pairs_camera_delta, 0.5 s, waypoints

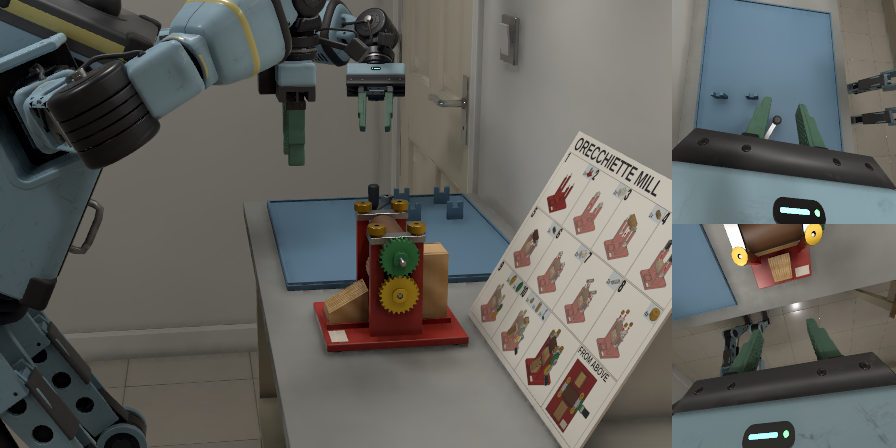R -55 -97 1349, 0 96 27, 13 27 -95, 61. L 73 -186 1907, -3 90 -43, -100 -1 6, 35. Base. Camera 543, -1 -96 -28

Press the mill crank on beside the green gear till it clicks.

R: position x=+0 y=+0 z=+0 | L: position x=+16 y=+74 z=+105 rotation rx=-3.0 ry=-37.4 rz=-12.0 | base forward=+0 left=+0 turn_left=+0.0
